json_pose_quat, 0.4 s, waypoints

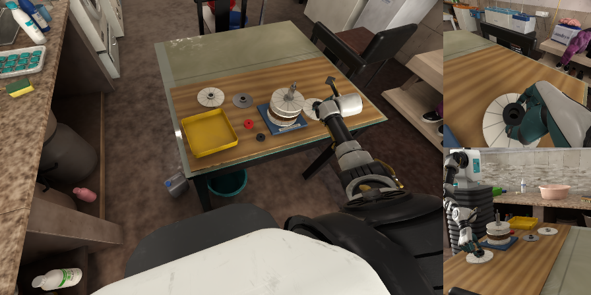R 501 -639 36, 47 17 -87, 34 -94 0, 25, tips 15 18 124, 14 72 125, 6 45 63, -11 42 56, -22 42 51. Base. Camera 69 -27 670, 48 -16 -86, -31 -95 0
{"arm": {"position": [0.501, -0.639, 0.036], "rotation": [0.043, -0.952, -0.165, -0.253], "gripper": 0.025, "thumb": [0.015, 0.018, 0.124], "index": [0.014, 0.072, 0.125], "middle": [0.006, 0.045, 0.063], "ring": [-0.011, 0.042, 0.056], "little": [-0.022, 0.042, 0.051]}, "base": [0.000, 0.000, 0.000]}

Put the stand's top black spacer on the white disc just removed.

{"arm": {"position": [0.502, -0.639, 0.040], "rotation": [0.042, -0.954, -0.156, -0.253], "gripper": 0.031, "thumb": [0.015, 0.013, 0.124], "index": [0.014, 0.077, 0.125], "middle": [0.006, 0.045, 0.062], "ring": [-0.011, 0.043, 0.056], "little": [-0.021, 0.041, 0.052]}}
